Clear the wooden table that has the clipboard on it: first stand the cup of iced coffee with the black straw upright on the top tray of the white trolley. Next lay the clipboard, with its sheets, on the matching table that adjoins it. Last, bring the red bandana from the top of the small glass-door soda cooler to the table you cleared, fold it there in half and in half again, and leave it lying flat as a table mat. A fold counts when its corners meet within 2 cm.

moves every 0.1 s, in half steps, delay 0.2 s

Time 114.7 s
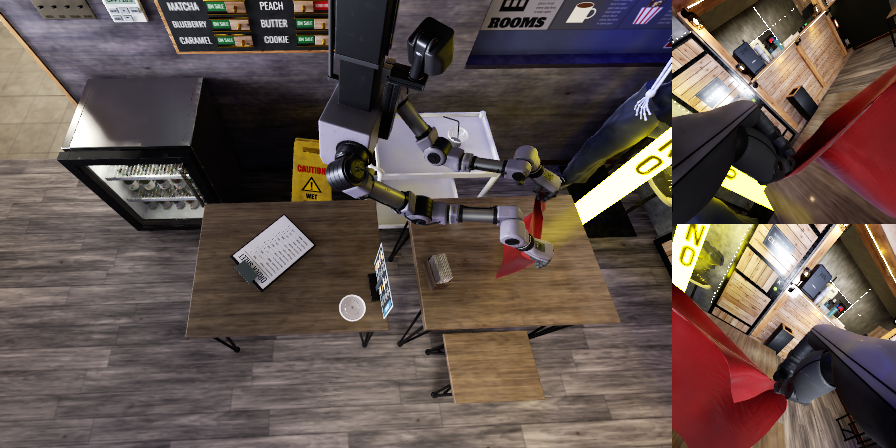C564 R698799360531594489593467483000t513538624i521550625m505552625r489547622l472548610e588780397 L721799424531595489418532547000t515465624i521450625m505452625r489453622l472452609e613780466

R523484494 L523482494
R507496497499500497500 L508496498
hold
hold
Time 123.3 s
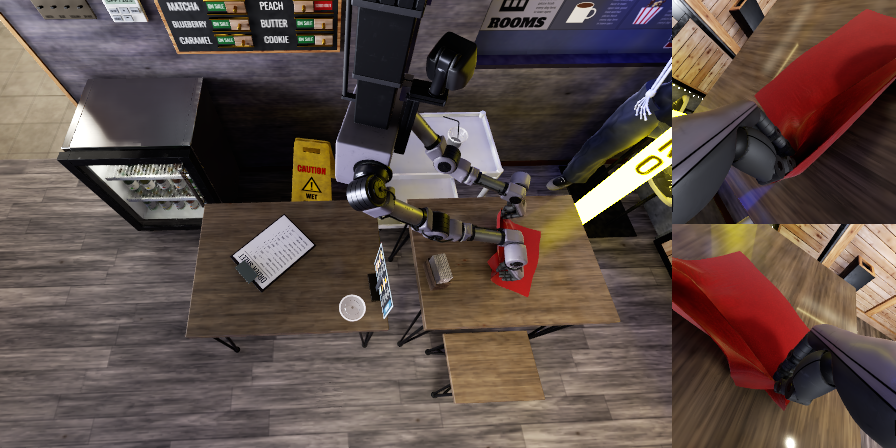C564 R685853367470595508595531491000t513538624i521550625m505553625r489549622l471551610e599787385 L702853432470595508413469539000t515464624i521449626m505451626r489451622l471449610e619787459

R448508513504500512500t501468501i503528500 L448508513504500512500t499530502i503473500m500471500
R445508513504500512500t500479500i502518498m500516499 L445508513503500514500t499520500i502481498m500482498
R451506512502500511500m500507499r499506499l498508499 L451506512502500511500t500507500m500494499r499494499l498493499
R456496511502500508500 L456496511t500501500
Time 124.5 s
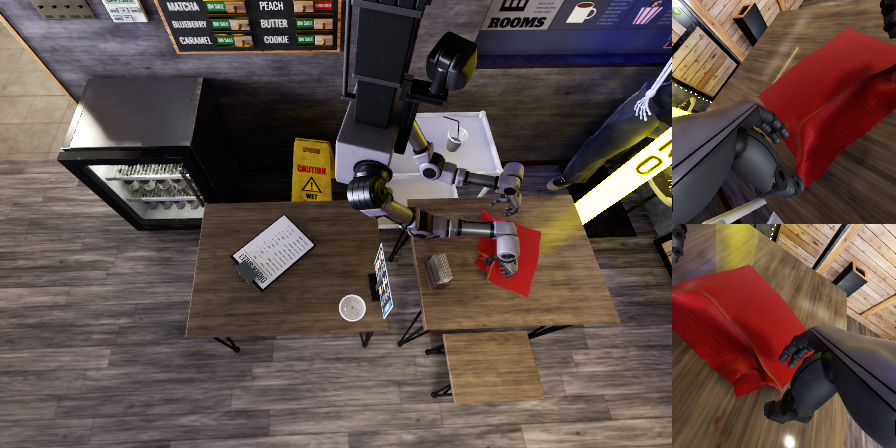C564 R678840369477597506597523490060t515509624i524584625m505584625r486584622l464585609e590797391 L696840434477597506411477540060t515491625i524416625m505416625r486415622l464416610e608797459

R548486486494500477500 L548486486494500477500
R526494494 L526496494
R507498497499500494500
hold
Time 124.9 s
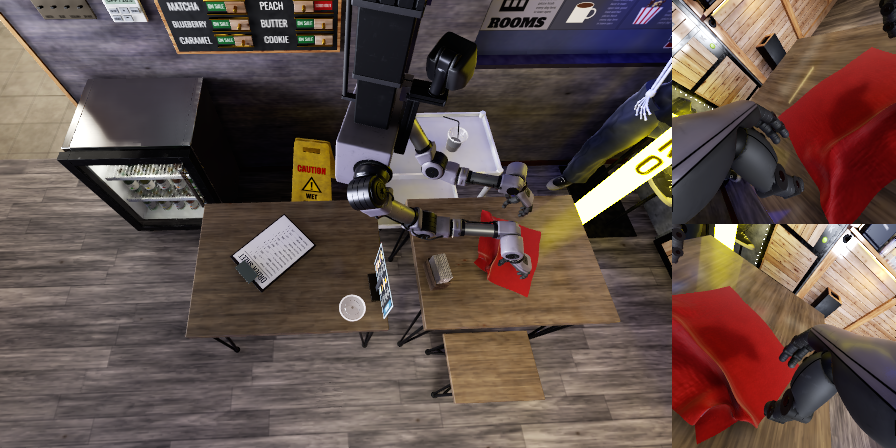C564 R688837366493600502599507489060t515509624i524584625m505584625r486584622l464585609e592795390 L706837431493600502409492541060t515491625i524416625m505416625r486415622l464416610e610795458

hold
B500501499
B498509491
B494524477
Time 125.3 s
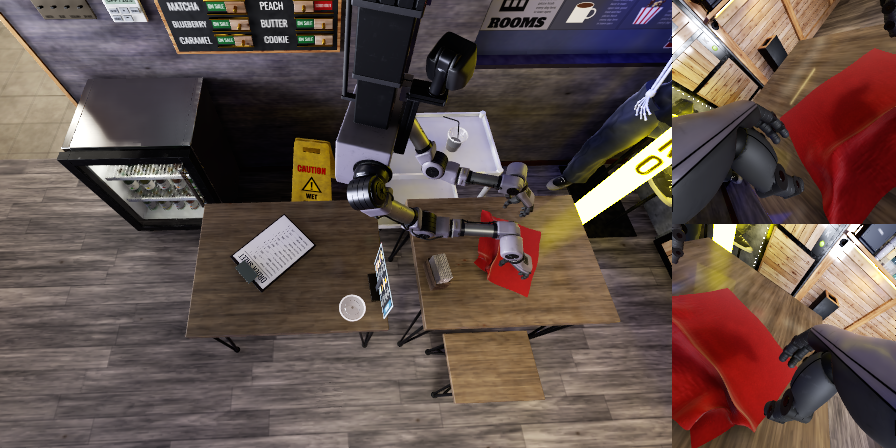C564 R688837366494600502599507489060t515509624i524584625m505584625r486584622l464585609e591795390 L706837431493600502409493541060t515491625i524416625m505416625r486415622l464416610e610795458

B490539464
L499500509 B487546457
B488545458
L499498497498500499500 B490535467
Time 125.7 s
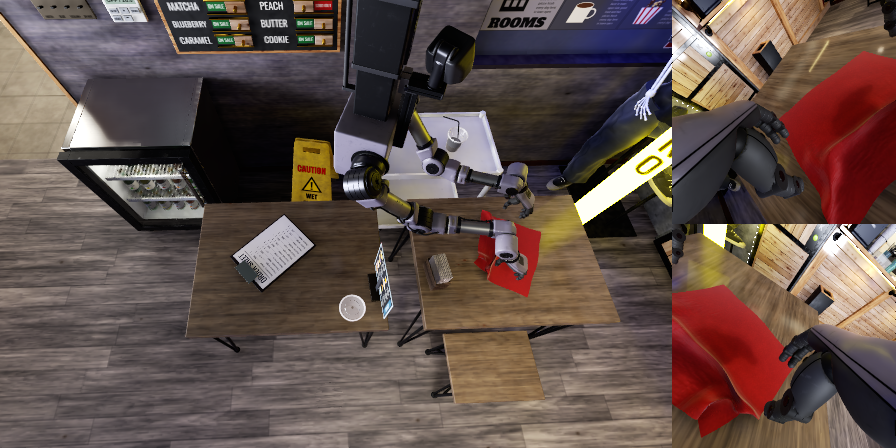C564 R681837367494600503598507481060t515509624i524584625m505584625r486584622l464585609e587795399 L705837430493600503413492548060t515491625i524416625m505416625r486415622l464416610e611795466

B495518483
hold
hold
hold
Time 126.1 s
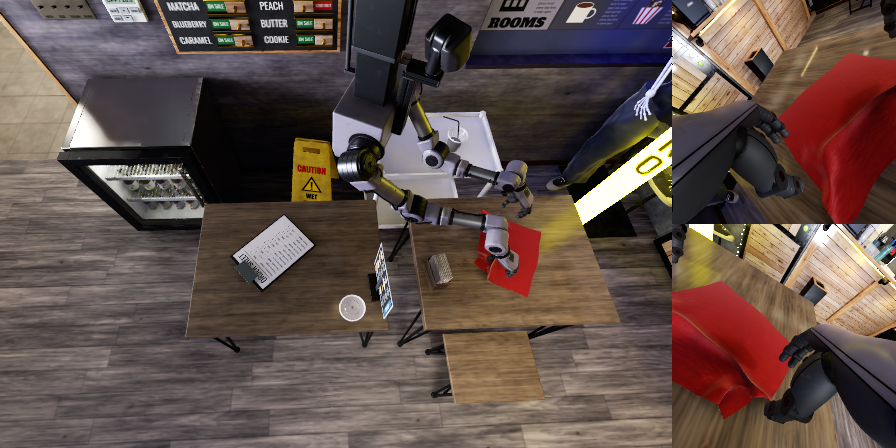C564 R676837368494600503596507475060t515509624i524584625m505584625r486584622l464585609e584795406 L703837430494600503416493554060t515491625i524416625m505416625r486415622l464416610e612795471

hold
hold
hold
hold
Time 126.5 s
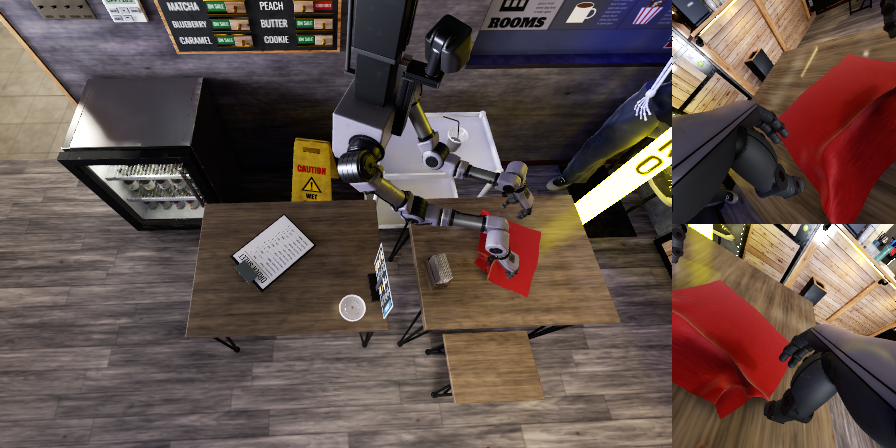C564 R677837368494600503597507475060t515509624i524584625m505584625r486584622l464585609e584795406 L703837429494600503416493554060t515491625i524416625m505416625r486415622l464416610e612795471

hold
R499508502500508500500m500501500r500501500l500501500 L498508496t500502500i500499500m500499500r500499500l500498500
R499516502498518499500t500497500i500503500m500503500r500504500l499503500 L497516491499500497500t500505500i500495500m500495500r500495500
R498526506498526496500m500503500 L494526484t500506500m500494500r499494500l500498500
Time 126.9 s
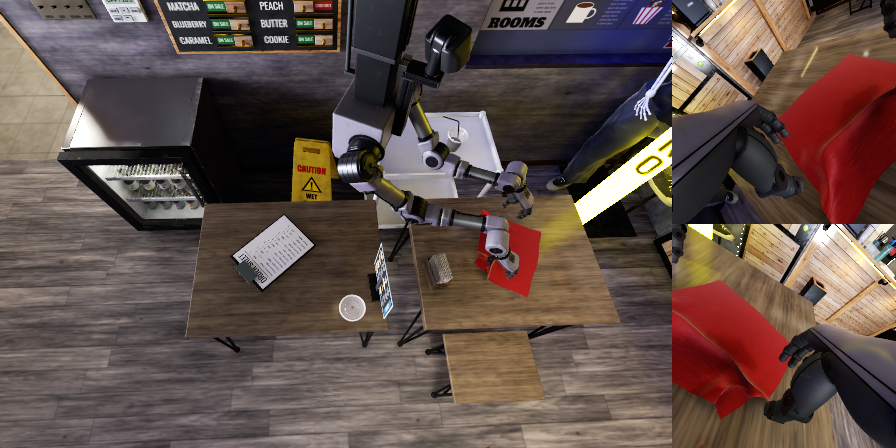C564 R677837367494600503596507473061t515509624i524584625m505585625r486585622l464585609e584796406 L703837429494600503416493554061t515491625i524415625m505415625r486415622l464415610e612795471

R497532508498532496500 L493532481498498496500i500496500m500496500l500498500
R497534508497536498500 L495534479498498496500l499497499
R499534504497538498500 L493536478498498496500
R499536504495538497500 L495536479499500494500
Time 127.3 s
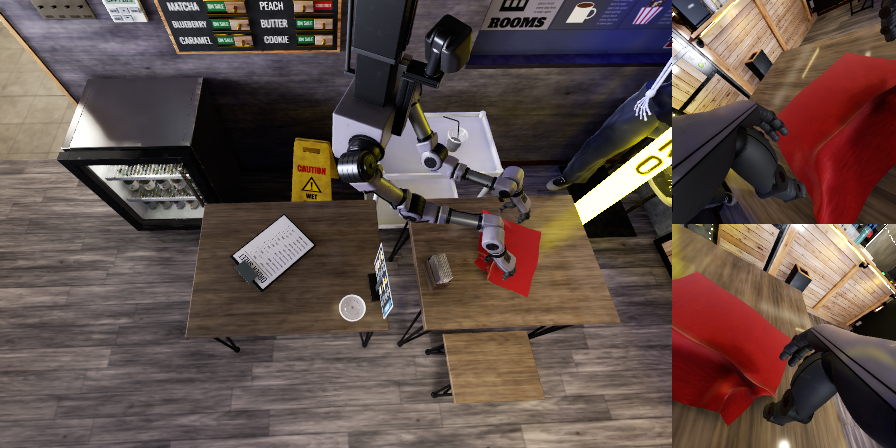C564 R676843368497600503588504453066t515506624i524587625m505587625r486588622l463588609e582797410 L702843425496600502415496553071t515496625i524410625m505410625r485409622l463412609e610796469

R498536506496538495500 L493536481499500494500
R498536506498532496500 L494536484498500496500
R499538504498526496500 L496540485498498496500
R501540503498514499500 L498542492
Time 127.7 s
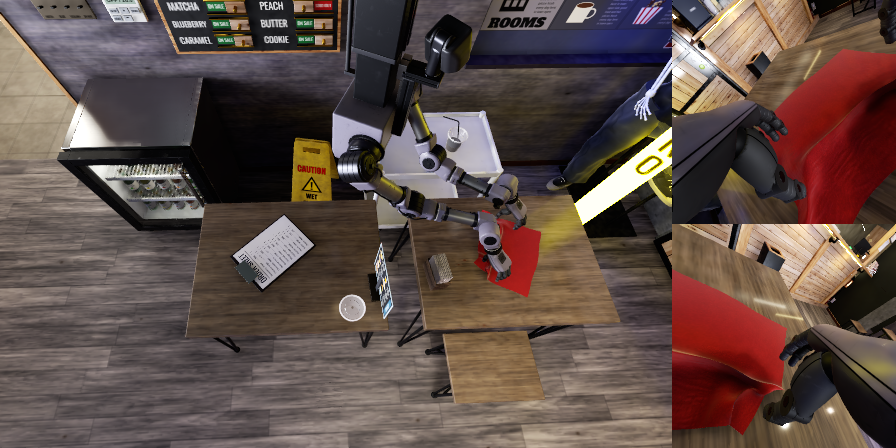C564 R676851370499600501573501432066t515506624i524587625m505587625r486588622l463588609e582797413 L701851421499600501415499553072t515497625i524410625m505410625r485409622l464413610e609796468

R501544503500506500500 L499544494
R500540500 L500538500
R500530500 L500530500
R498518499 L500518500
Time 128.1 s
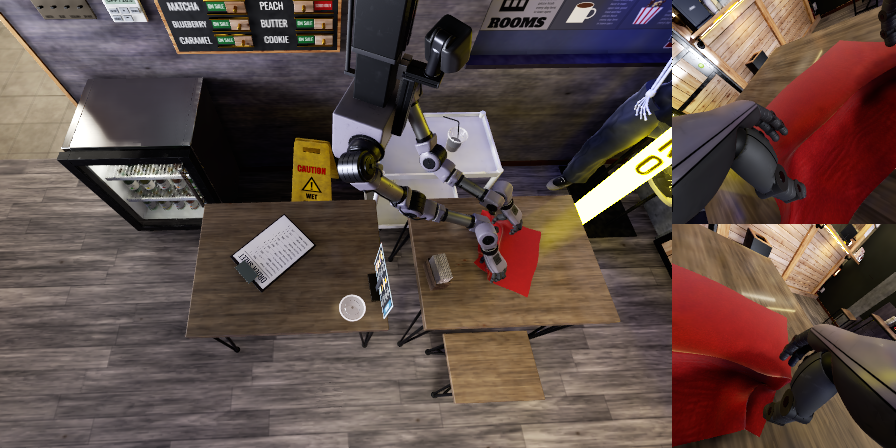C564 R676859370500600500568500427066t515506624i524587625m505588625r486588622l463588609e583796412 L701859420500600500415500552072t515497625i524410625m505410625r485409622l464413610e610795468

hold
hold
hold
hold
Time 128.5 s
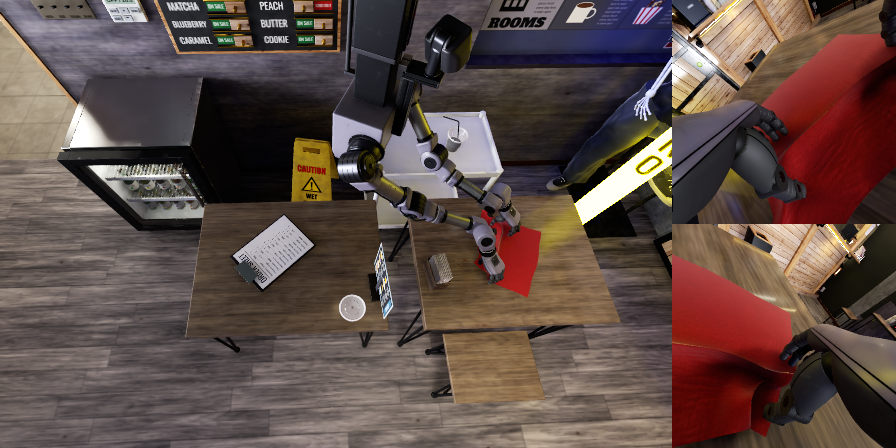C564 R676861370500600500568500427066t515506624i524587625m505588625r486588622l463588609e583796412 L701861420500600500415500552072t515497625i524410625m505410625r485409622l464413610e611795468

hold
R500502500 L500502500
R500506500 L500506500
R500508500 L500508500
R500510500 L499508502
R500508500 L499510502
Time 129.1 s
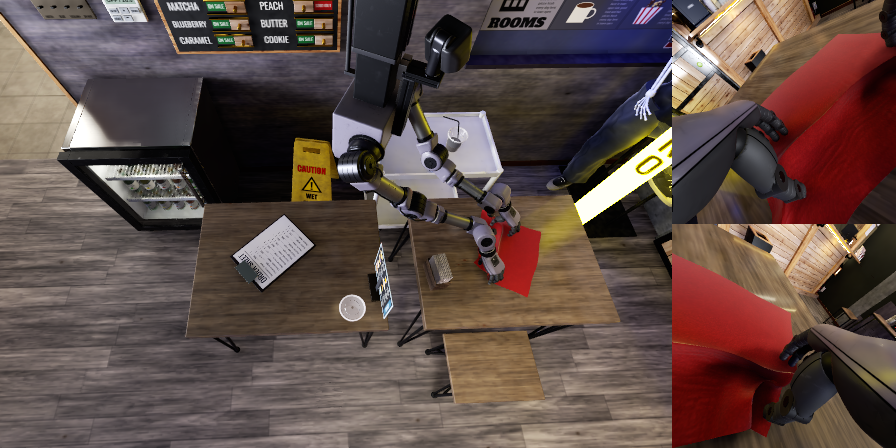C564 R676862370500600500568500427066t515506624i524587625m505588625r486588622l463588609e583796411 L701862420500600500415500552072t515497625i524410625m505410625r485409622l464413610e611795469

R499510502
Rm500502501 Lm500498501
Ri500501500 Lt500498500m500497501
R496510502m500503501
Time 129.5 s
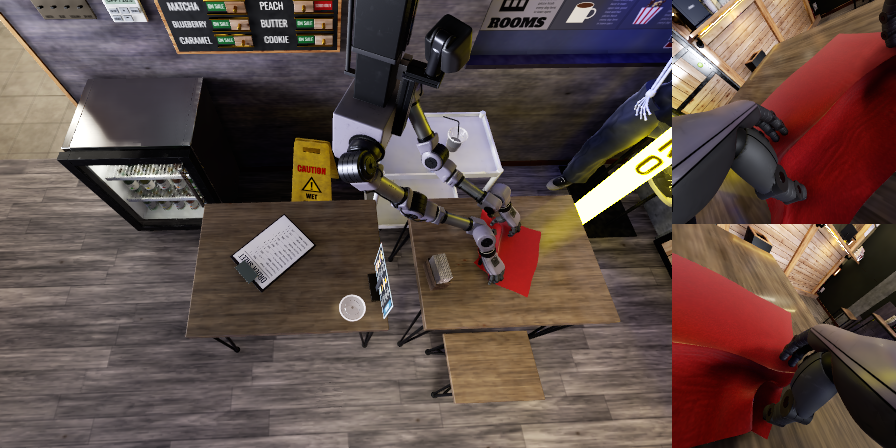C564 R676863370500600500568500427067t514505624i524587625m505586625r486588622l463588609e584796411 L701862420501600500415501552072t515498624i524410625m505412625r485409622l464413610e611795469

Rm500504501 Lt500497500m500496501
hold
Rt501502501 Lm500496501
Rm500505502 Lm500496501
R496510502500500500500 Lt500497500m500495501
R495510504t502503500 L496508502500500500500
R495510504t501501500i500498500m500502501r500499500l500499500
Rt501505500i500496500m500498500r500496500l501496500 Lt501498500
Rt501511500i499493500m500495499r501493500l501494500
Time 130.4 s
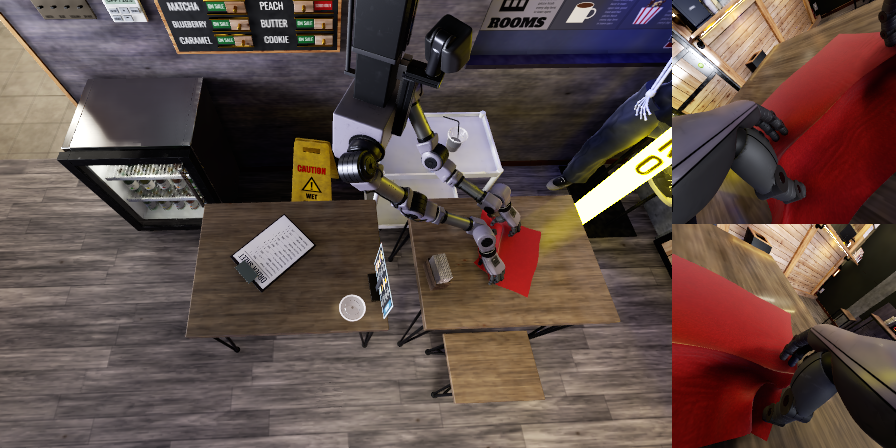C564 R677862370501600499568499427068t515505625i524588625m505588626r486588622l463588609e584796411 L701862420501600500415501552072t515497624i524410625m505409625r485409622l464413610e611795469

Rr501493500l501495500
Rt501508500m500496500r500495500l501496500
Ri500498500m500496500r500495500l501496500
Rt501503500r500496500l501496500 Lm500498500
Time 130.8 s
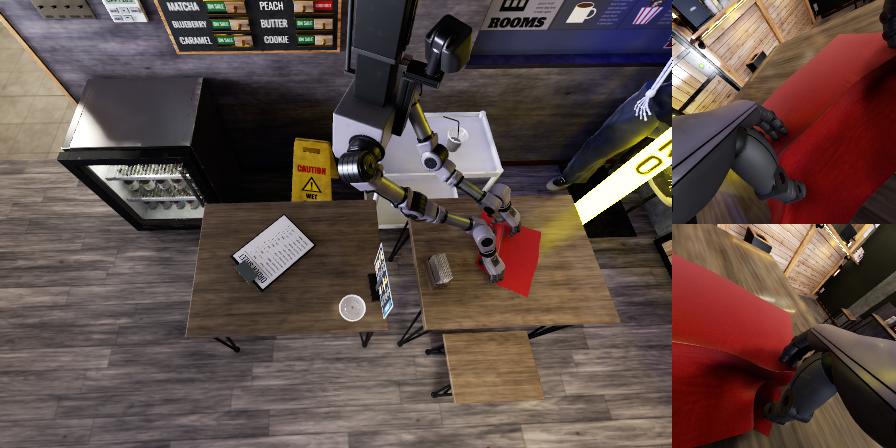C564 R677862370500600500568500427059t514509625i524581625m505584625r486581622l465581609e584796411 L701862420501600500415501552072t515496624i524410625m505408625r485409622l464413610e611795469

Rr500496500l501496500 Lm500499500
R494508501i500499500m500498500 L495510504
Rt501502500 L495510504500500500500t500499500
Rr500499500l500499500
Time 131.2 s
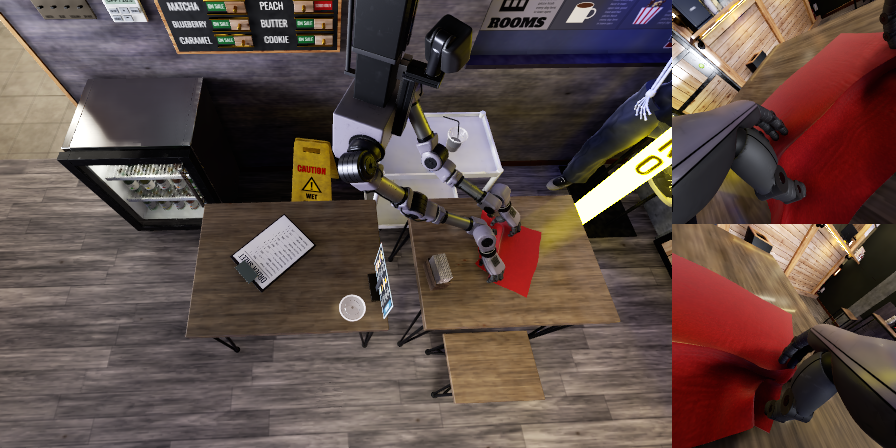C564 R677862370500600500568500427055t515510624i523580625m505581625r487575622l466576609e584796411 L701862420502600500415501552072t515496624i524410625m505408625r485409622l464413610e611795469

Rr500499500 L494510501t500499501m500500501
hold
Rm500499500r500499500l500499500
Lm500500501
Lt500501500i500498500m500498500r500499500l499496499
R492510502500494500500t500498501i500503501m500503501r500504501l499504500 L492510504t500505500i500495500m500494500r500495500l498493497
R489510502500486500500t500489501i501514502m500513502r499516501l497515499 L489510505t500509500i501492500m500489499r499492500l498492497
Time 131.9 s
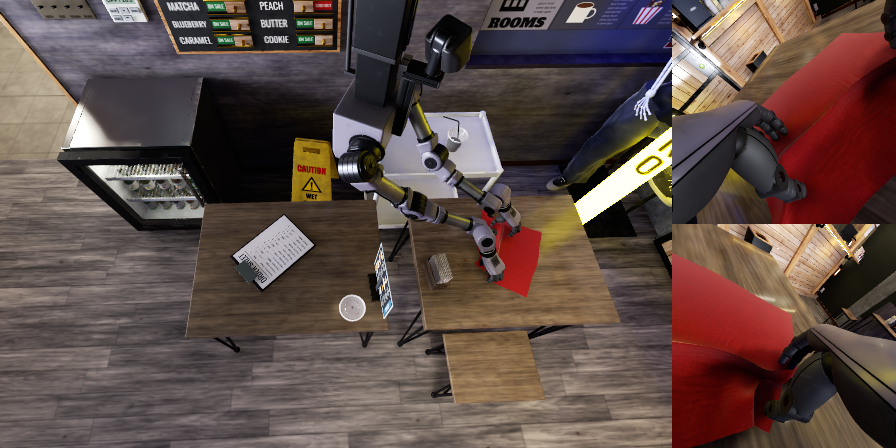C564 R677862370500600500568500427055t515510624i523579625m505580625r487574622l466574609e584796411 L702862420502600500415502552072t515497625i524410625m505409626r485409622l463413610e611795469

R484510502500482500500t500480499i502520501m500523501r498523501l495525495 L488510507t500514498i501490500m500486499r499490500l498491496
R480510501500480500500t500480497i502519498m500523499r498524499l496519495 L486510507t501516496i501491499m500487499r499490500l498492496
R480512501502478501500t500485497i502516496m500520499r498517498 L486510507498500499500t501514495i501494499m500494500r499493500
R484510499501478503500t500490497i501508497m500514498l499505498 L487508505t501511496
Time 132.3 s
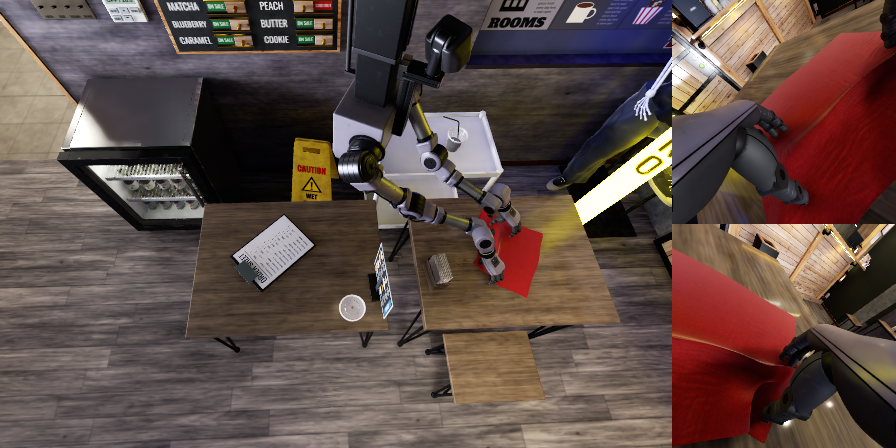C564 R676862369501600500575499433085t515496625i525597627m505595626r485594624l462595607e581799412 L701862420501600500415501552094t515507624i525399625m505396625r484399622l461402605e609796469

R487508498501478503500i500502499m500509499 L491508503t500506497
R487506498502480501500t500501500 L492506504t500499501
R488504497502480501500t500504501m500501500 L491508503t499494503m500503501
R486504495502478501500m500498501 L489508505m500504501
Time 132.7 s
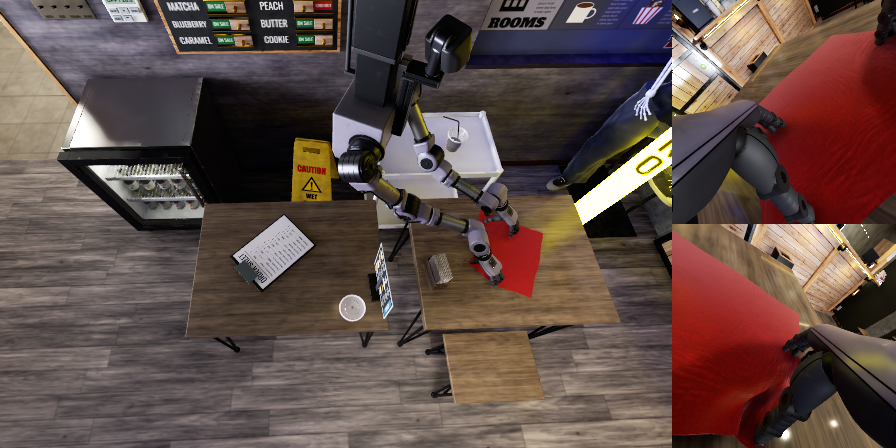C564 R673863369501600499584499445096t515483621i526606624m505613624r484606622l461601604e577801411 L699863421503600499415503552096t516519620i526395624m505390625r484394622l461401605e607798470

R486504495502478501500t500504501m500496501 L489510505t500494503m500504501
R485504497500480500500t499503501m500495501 L488510507t500494502
R486506495500480500500m500494501 Lt500494502m500504501
R487506494500480500500m500494502
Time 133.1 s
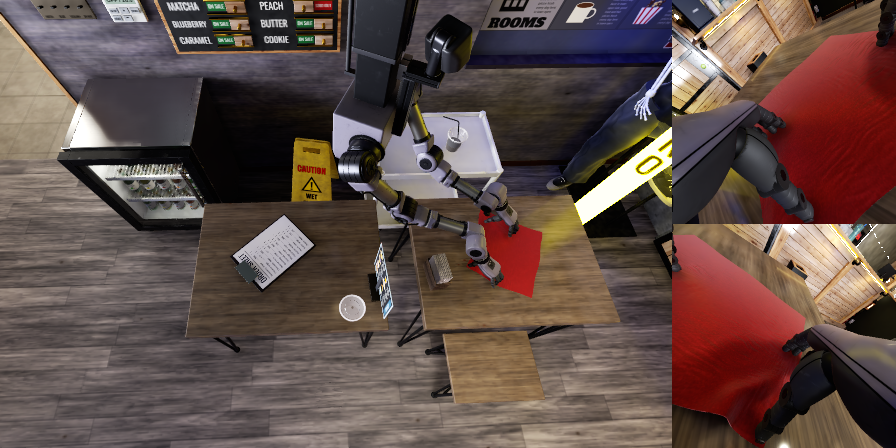C564 R671863368501600500591499458096t516487623i526606624m505613624r484606622l461601604e575803410 L699863422502600499415502552096t515515622i526395624m505392625r484394622l461400604e606799470

R489506495502484501500m500495501 Lm500504500
Rm500495501 Lt499496501
Rm500495501
Rm500495501
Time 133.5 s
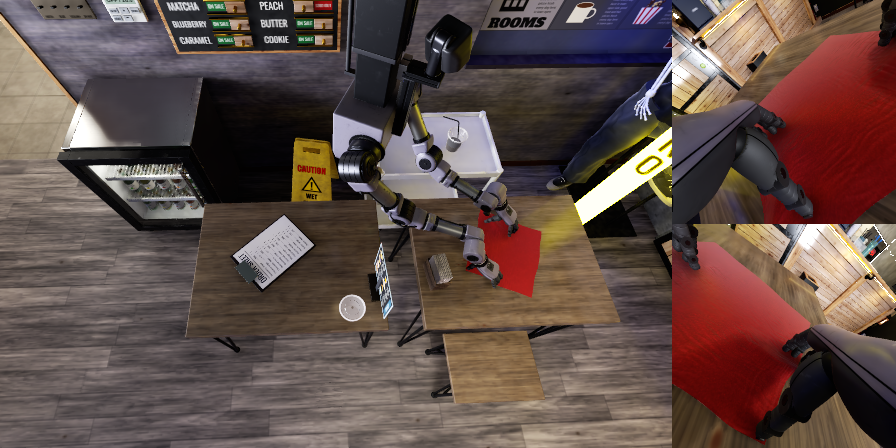C564 R670863367501600500595499469096t515488623i526606624m505609625r484606622l461601604e573804408 L698863422502600499415502552096t516513623i526395624m505394625r484394622l461400604e606799470

Rm500495501
Rt499501500m500495501
Lt499495502m500502501
Rt500502500m500495501
Rt500502501
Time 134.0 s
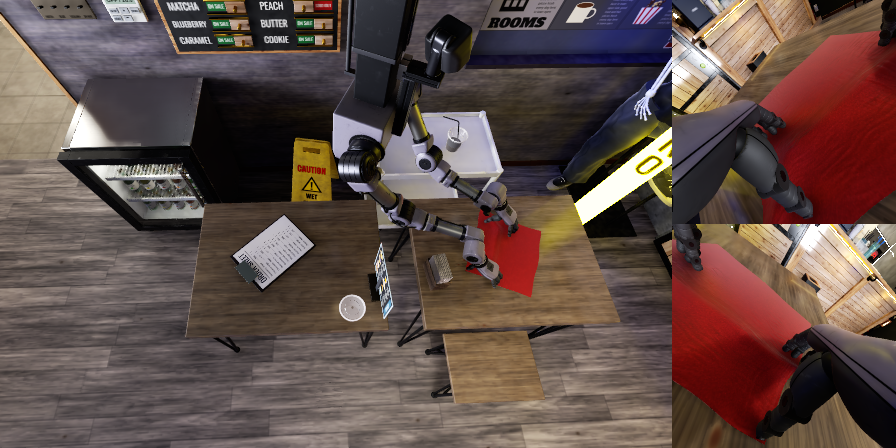C564 R670863367502600500595498469096t515489623i526606624m505607625r484606622l461601604e573804408 L698863422502600499415502552096t515513623i526395624m505394625r484394622l461400604e606799470

Rt500502501
Rt500502501 Lm500501501
Rm500496501
Lt499495501
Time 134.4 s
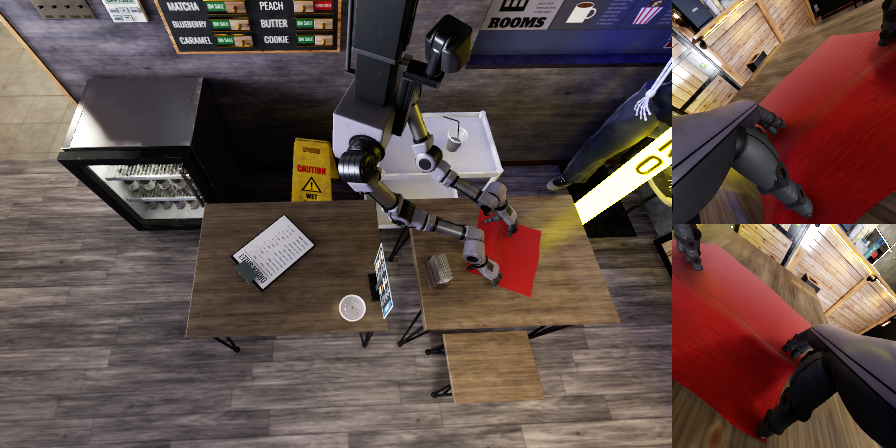C564 R670863367501600500595499470096t515490624i526606624m505606625r484606622l461601604e573804408 L698863422502600499414502552096t515513623i526395624m505394626r484394622l461400604e606799470

Lm500501500
hold
Rm500497501
Rt501501500 Lt499494502
hold
